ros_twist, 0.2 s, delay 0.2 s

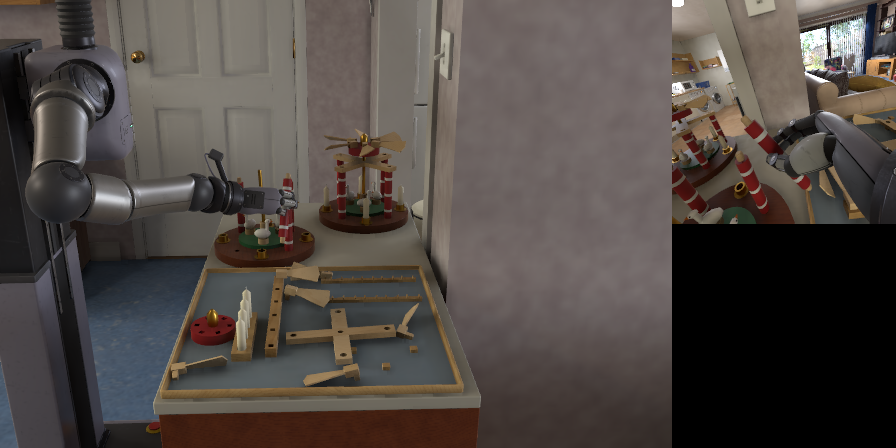R 444 -79 148, 41 79 -45, 91 -41 10, 12, tips 13 28 104, 20 52 105, 6 52 105, -8 36 47. Base. Camera 503 -1403 598, 3 94 -35, 100 -4 -1

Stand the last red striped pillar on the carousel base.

twist: {linear: {x: -0.185, y: 0.076, z: -0.065}, angular: {x: 0.67, y: -0.21, z: -0.12}}
gripper: {position: 0.000}
thumb: {thumb_x: 0.000, thumb_y: 0.000, thumb_z: 0.000}
index: {index_x: 0.000, index_y: 0.000, index_z: 0.000}
middle: {middle_x: 0.000, middle_y: 0.000, middle_z: 0.000}
ring: {ring_x: 0.000, ring_y: 0.000, ring_z: 0.000}
cmd_vel: {linear: {x: 0.000, y: 0.000}, angular: {z: 0.00}}
